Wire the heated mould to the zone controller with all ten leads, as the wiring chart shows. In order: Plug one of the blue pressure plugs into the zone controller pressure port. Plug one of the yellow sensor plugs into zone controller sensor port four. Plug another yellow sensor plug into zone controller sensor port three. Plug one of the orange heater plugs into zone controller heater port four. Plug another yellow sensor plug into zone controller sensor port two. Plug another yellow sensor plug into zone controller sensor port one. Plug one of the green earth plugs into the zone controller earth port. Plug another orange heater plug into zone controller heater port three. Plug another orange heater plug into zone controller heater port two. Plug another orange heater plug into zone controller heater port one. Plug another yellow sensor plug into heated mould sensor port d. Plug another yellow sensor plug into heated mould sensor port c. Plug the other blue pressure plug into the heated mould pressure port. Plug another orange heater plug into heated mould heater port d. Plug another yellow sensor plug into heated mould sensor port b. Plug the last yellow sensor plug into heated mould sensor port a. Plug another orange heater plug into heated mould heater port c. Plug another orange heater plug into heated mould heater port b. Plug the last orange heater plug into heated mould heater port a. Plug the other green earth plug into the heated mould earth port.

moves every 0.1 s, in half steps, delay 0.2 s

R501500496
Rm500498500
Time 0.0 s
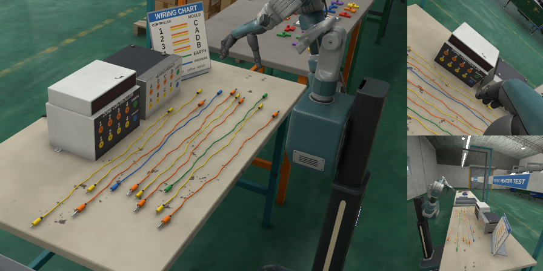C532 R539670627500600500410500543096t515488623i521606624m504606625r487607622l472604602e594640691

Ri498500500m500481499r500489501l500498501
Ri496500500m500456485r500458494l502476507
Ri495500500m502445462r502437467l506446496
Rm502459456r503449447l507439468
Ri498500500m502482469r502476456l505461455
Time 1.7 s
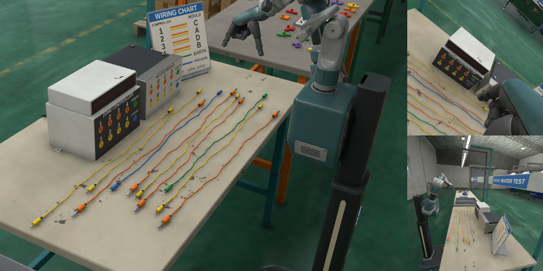C532 R539657627500600500410500543072t515488623i516605624m506544574r490540566l479539560e594628691

R501460499e499458501
R501458499e500458500
R501456496e500458500
R501458496e500458500
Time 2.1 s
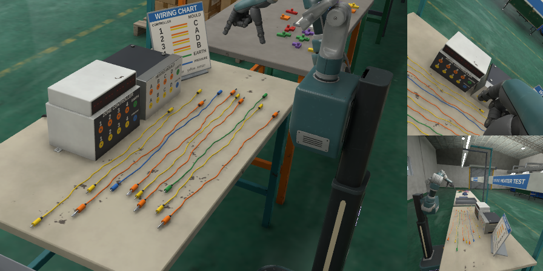C532 R539648628500600500410500543072t515488623i516605624m506544574r490540566l479539560e594619691

R501460496e500458500
R501458496e500458500
R501456496e500458500
R503458497e500458500
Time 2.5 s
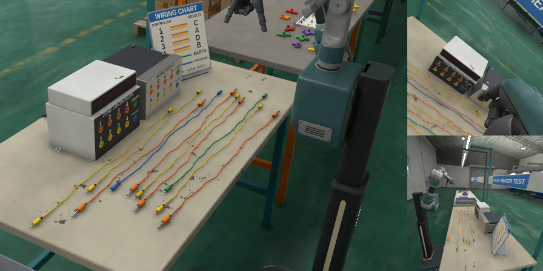C532 R539639627500600500410500543072t515488623i516605624m506544574r490540566l479539560e594610691

R503460497e499460501
R501460496e499460501
R501460496e500458500
R501460496e500458500
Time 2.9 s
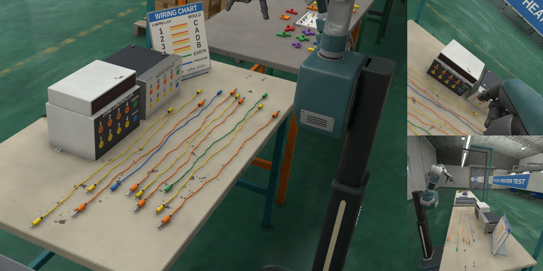C532 R539630627500600500410500543072t515488623i516605624m506544574r490540566l479539560e594601691

R501458496e500458500
R500462497e499460501
R500470497e499460504
R503482497e499472504
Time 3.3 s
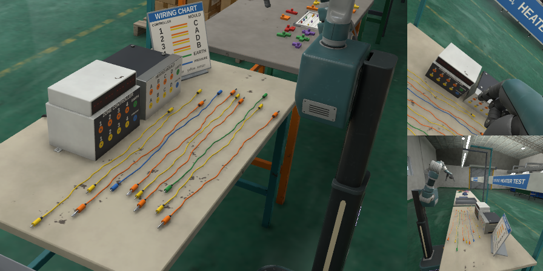C532 R539621627500600500410500543072t515488623i516605624m506544574r490540566l479539560e594592691

R503492497
hold
hold
hold
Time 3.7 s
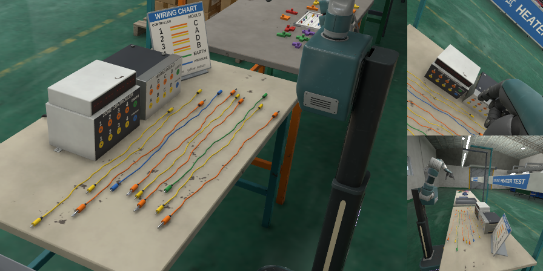C532 R539619628500600500410500543072t515488623i516605624m506544574r490540566l479539560e594588692

hold
B500504500
B500511500
B500519500
B500526500
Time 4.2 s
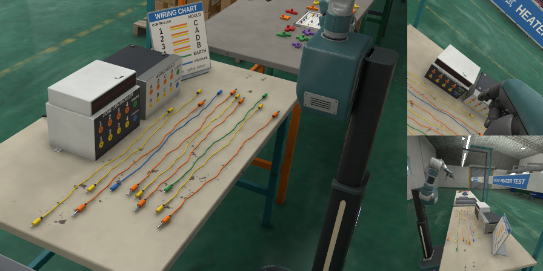C532 R539619627500600500410500543072t515488623i516605624m506544574r490540566l479539560e593588690

B500533501
B500540501
B500546501
B499551500
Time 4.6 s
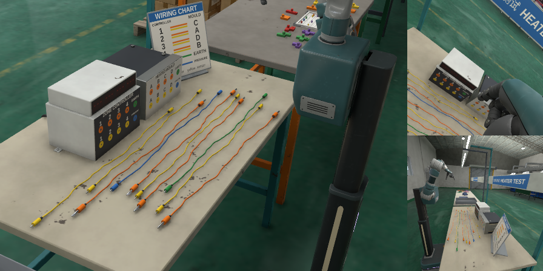C532 R533619615500600500410500543072t515488623i516605624m506544574r490540566l479539560e587588677

B499554500
B500558501
B500560501
B500562501
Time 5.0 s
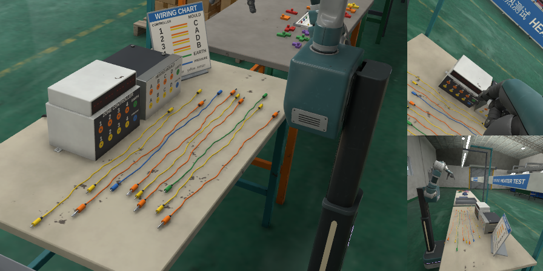C532 R523619595500600500410500543072t515488623i516605624m506544574r490540566l479539560e577588656

B499563501
B500563501
B500562501
B500560500
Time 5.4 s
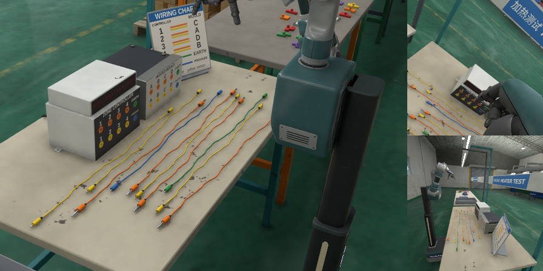C532 R512619571500600500409500543072t515488623i516605624m506544574r490540566l479539560e565588632

B499557500
B499552500
B500548501
B500542501
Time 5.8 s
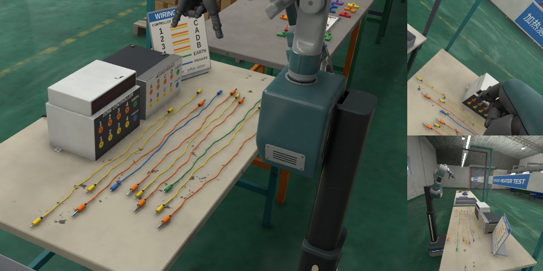C532 R501619547500600500409500542072t515488623i516605624m506544574r490540566l479539560e555588609

B500536501
B500530500
B500523500
B500515500
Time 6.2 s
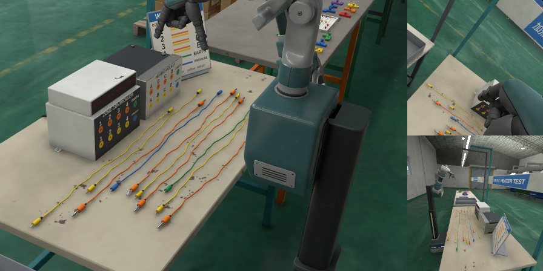C532 R493619531501600500409500542072t515488623i516605624m506544574r490540566l479539560e548588595

B500508500
hold
hold
hold
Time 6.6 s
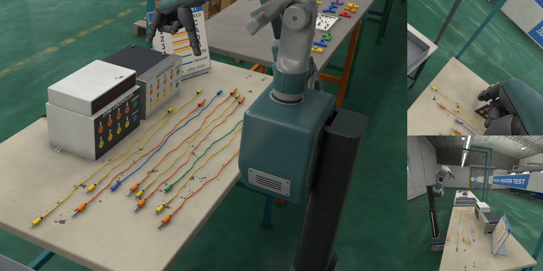C532 R491619525500600500409500542072t515488623i516605624m506544574r490540566l479539560e546588591

hold
hold
R500502497
R496510507t500506501i500495501
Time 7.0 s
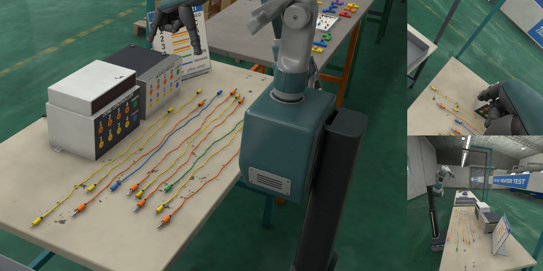C532 R491618527500600500409500542072t515488623i516605624m506544574r490540566l479539560e546588591

R489522525t500511501i500489501
R477548550496500502500t500511501i500489501
R469572571493500505500t500510500i500488496
R464586583492502503500t500510494i500487487
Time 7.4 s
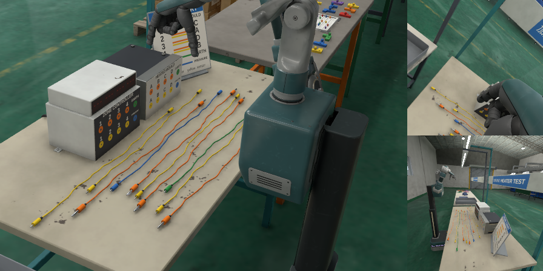C532 R489622530500600500409500542059t515496624i516597625m506544574r490540566l479539560e545591597

R465588581492502503500t500512486i501486483e504552586
R468588578490500505500t501512483i501489487e508556582
R468586576492500506500t501509487i501490494e509560580
R466586577492502506500t501511494i501490499e509566575
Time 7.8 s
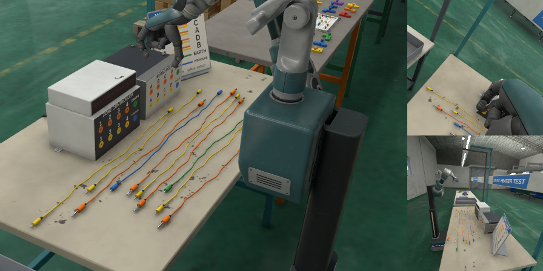C532 R480640548497600493410501543035t516511615i516579611m506544574r490540566l479539560e545603616

R465586579492502503500t500510498i500495500e513570570
R465586579492500503500t500508500i500495500e517574566
R464586577492500506500t500501500i501497499l500500499e521574561
R465588576492502506500t501508497i503487495m500500498r500501498l500500498e522574554
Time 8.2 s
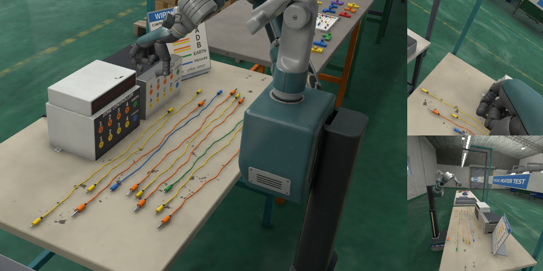C532 R472659566494599487410501544018t517523606i517569608m506544574r490540566l479539560e547617631

R468590573490502505500t500498500i500499500m501500500r500501500l500500499e521576548
R471596565490502505500t500502500m500500501l500500501e522574541
R475604555492502506500t500500501r500500501l500500501e518572534
R480612544492502506500e513570528
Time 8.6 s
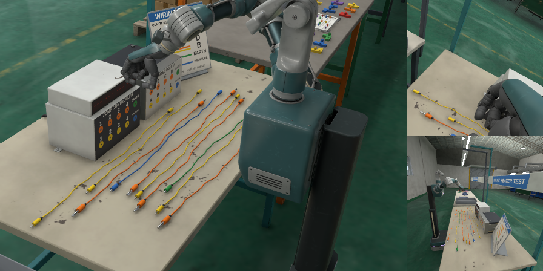C532 R464679583491597480410501544011t517527606i518562606m506544573r490541565l479539559e551633641

R484616534492502506500e508570524
R488618529490500505500e505572518
R488618529490502505500e505568515
R488618529492502506500e505566512
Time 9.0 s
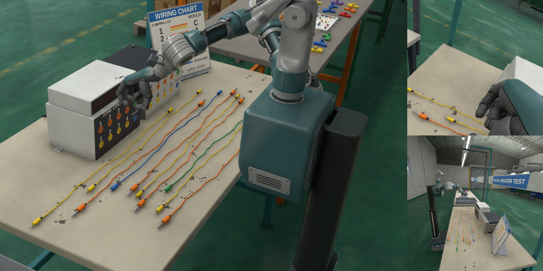C532 R459704593487596474411500545012t517528606i517566608m506544575r490541566l479539560e553648646

R489618528492502506500e499564507
R488620529490502505500
R486620528490502505500
R485620526492502506500
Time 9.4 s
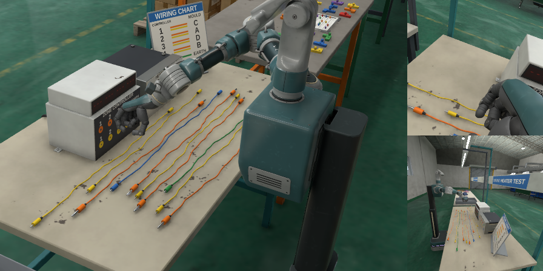C532 R456730600484593468411500546012t517528606i517566608m506544575r490540566l479539560e553662648

R484618524492502506500e490570494
R485608514493502505500e484568488
R486592501495502503500e484566485
R488564492497502503500e484550485
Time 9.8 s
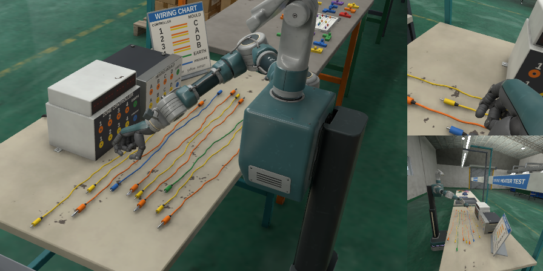C532 R453756606480590462411500546012t517528606i517566608m506544575r490540566l479539560e550677647

R492538488
R497514492
hold
hold
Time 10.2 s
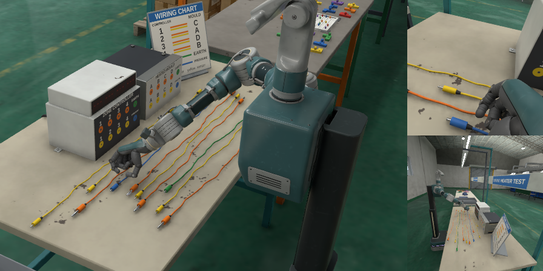C532 R451769605479589460412500547012t517528606i517566608m506544575r490540566l479539560e548685644

hold
hold
hold
R501498496
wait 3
R491512492500498500500
R481526486
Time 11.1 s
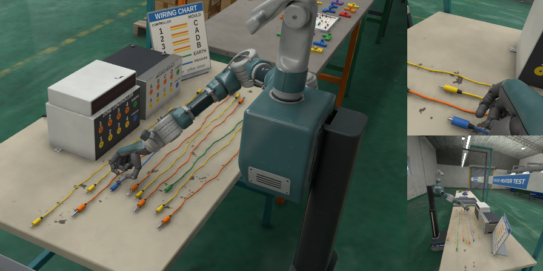C532 R451769604479589460412500547012t517528606i517566608m506544575r490540566l479539560e548685644

R476536484500498500500
R479536484499498501500
R487530488
R494522492500500500500
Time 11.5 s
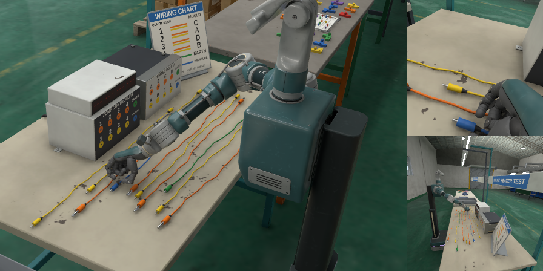C532 R447775602479589460411500546012t517528606i517566608m506544575r490540566l479539560e543690641

R500510494
hold
hold
hold
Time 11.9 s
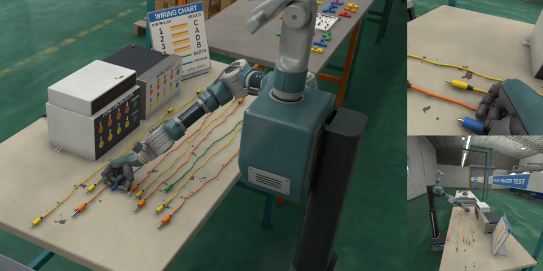C532 R445778601479589459411500545012t517528606i517566607m506544575r490540566l479539560e542693640

hold
hold
Rt500505500i500496500
hold
Ri500496500
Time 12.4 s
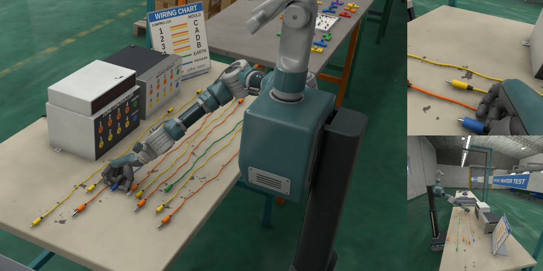C532 R445778601479589459411500546012t517528606i517566607m506544575r490540566l479539560e542693640

R503502497i500496500
Ri500496500
Rt500501500i500496500
Rt500502500i500496500
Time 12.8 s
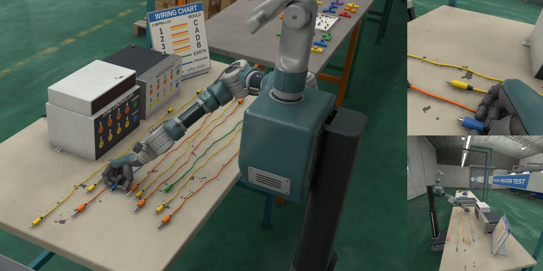C532 R445778601479589459411500546005t517533606i518562607m506544574r490540566l479539560e542693640

Ri500496500
Rt501502499i501497499m500500499
Rt501508496i501492496m500500497r500500498l500501498
Rt502514492i503487492r500500497l501500497
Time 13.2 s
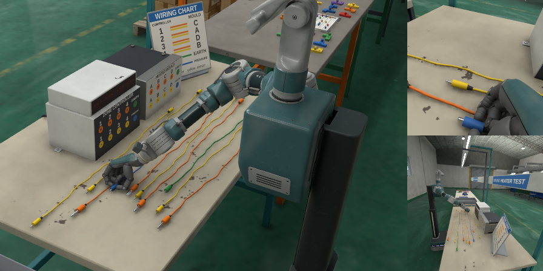C532 R445778601479589459411500546003t517534607i518560608m506544574r490540566l479539560e542693640

Rt502515492i503486492m500500497l501501497
R503492497m500500497r500500497l501501497
R501474499m500500497r500500497
R505452515500510500500m500500497l500500498
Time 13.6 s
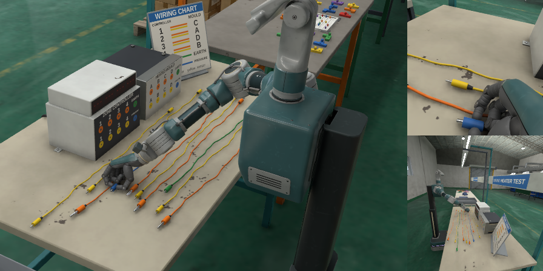C532 R446779601479589459411500545001t517535606i519559607m506544571r490540563l479540557e542692640

R514430539499528499500m500500497r500500497l500500498e530460524
R522432565498544496500e544464526
R528452586498552496500m500500497r500501497l500501498e547480520
R531476597498554496500e545488516
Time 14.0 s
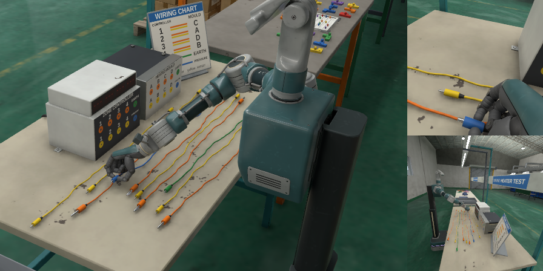C532 R447767607474589462418501557000t517536606i518559607m506544567r490540560l479540554e548685644

R532486600498554496500e538490512
R532488600498554496500m500501498r499501498l500501498e530494508
R532490600500554497500e529496507
R532494600500554497500e517494505
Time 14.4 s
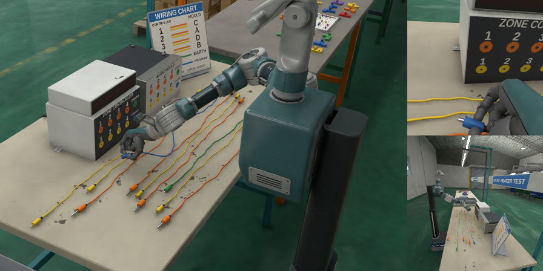C532 R454762629464589473447505585000t517536606i518559607m506544564r490541558l478541552e556683647

R532494600498556496500
R530494602498556496500
R530494602498554496500
R530494602498554496500
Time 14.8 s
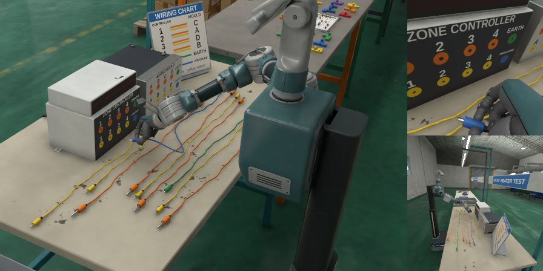C532 R460761652457590488486507599001t517536606i518559607m506545563r490542556l478542551e560683648

R529496600498554496500e481500497
R517506592498550496500e464506492
R498522578500542497500e447514485
R486532555501528499500e445522481
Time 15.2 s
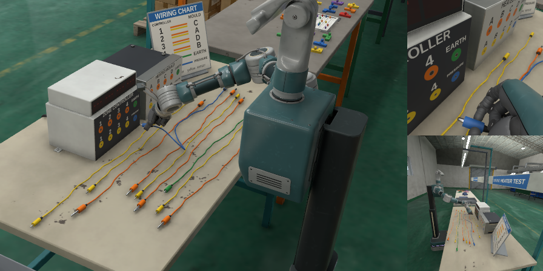C532 R467760675458591503526509596001t517536606i518559607m506545563r490542556l478542551e556683647

R483528528501512499500
R489516509
R496504502
hold
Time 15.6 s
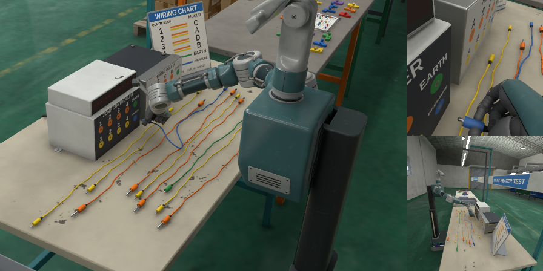C532 R464766685460591510542509590001t517536606i518559607m506545563r490542556l478542551e548687644

R501498496
hold
hold
R493500505503502503500
